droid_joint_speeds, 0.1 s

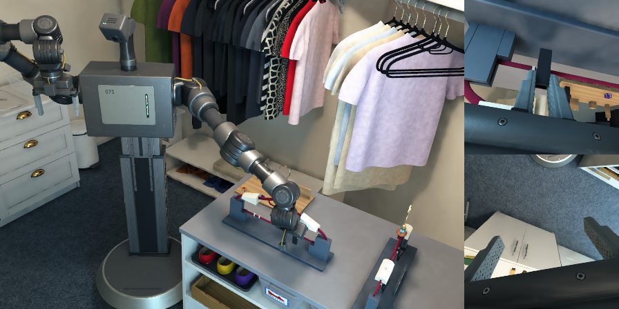R joints 143 32 -89 128 -83 53 -170, 336 -190 510, 0 0 -100, 0 100 0, 110. L joints 81 22 122 32 59 57 -13, 485 656 104, -50 37 -79, -60 -80 1, 17. Torso joints 802. Base. Camera 1628 329 1111, -86 6 -51, 4 100 4

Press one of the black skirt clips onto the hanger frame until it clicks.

[0.00, -0.01, 0.00, 0.00, 0.00, 0.00, 0.01, 0.00, -0.02, 0.00, -0.10, 0.05, 0.05, -0.11, 0.00, 1.00, 0.000, 0.000, 0.000, 0.00]
